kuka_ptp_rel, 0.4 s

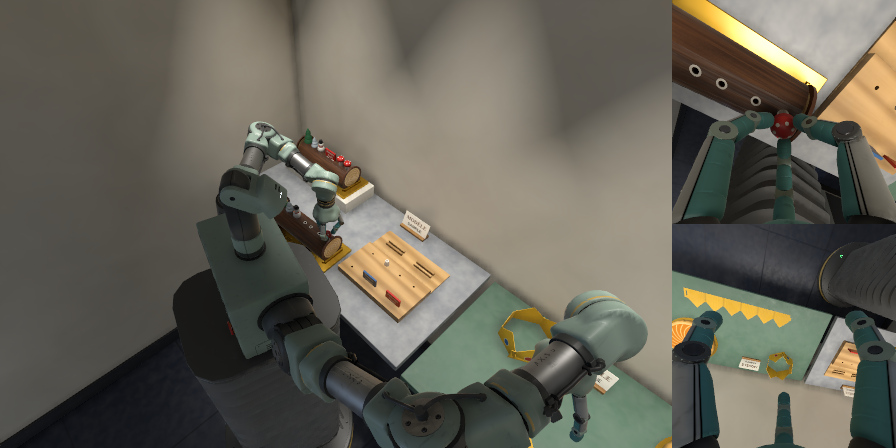R joints -11 125 19 85 -97 120 56, 387 -506 467, 0 0 -100, 0 100 0, 142, tips 0 -82 147, 71 41 147, -71 41 147. L joints 84 65 -101 134 -133 96 29, 343 288 127, 0 0 -100, 98 -21 0, 26, tips 0 20 146, 19 -10 147, -18 -10 146. Torso joints 480. Base. Camera -54 -579 1193, 30 61 -73, 89 -45 -1

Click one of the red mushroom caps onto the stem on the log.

R: PTP_REL {A1 0.13, A2 -0.05, A3 -0.05, A4 0.09, A5 -0.04, A6 0.03, A7 0.01}
L: PTP_REL {A1 0.63, A2 0.21, A3 0.29, A4 0.52, A5 0.43, A6 0.67, A7 -0.13}
L: GRIP(33.6)
L: SET_thumb({thumb_x 0.0, thumb_y 6.3, thumb_z 0.3})
L: SET_index({index_x 8.1, index_y -4.5, index_z 0.5})
L: SET_middle({middle_x -7.1, middle_y -4.7, middle_z 0.6})
